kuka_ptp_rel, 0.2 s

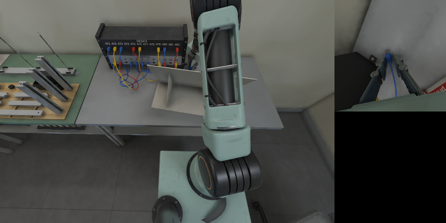R joints -13 49 -19 89 30 32 23, 659 1 786, 26 2 -96, -68 -71 -20, 23. Torso joints 288. Base. Camera -15 137 1406, 49 1 -87, 3 -100 0

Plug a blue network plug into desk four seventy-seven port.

PTP_REL {A1 -0.15, A2 0.05, A3 -0.07, A4 -0.04, A5 -0.02, A6 0.00, A7 0.18}
GRIP(0.0)
